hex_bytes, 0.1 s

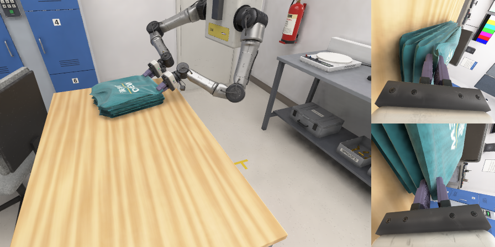R -245 540 1270, -76 45 -47, -38 -89 -24, 17. L -143 542 1090, -76 45 -47, -38 -89 -24, 8. Base. Camera 622, 0 58 81, 100 0 0

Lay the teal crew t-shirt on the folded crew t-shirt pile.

7FE8077FE7FA807811C6D7F58077FD7E87F97F3B65800800800
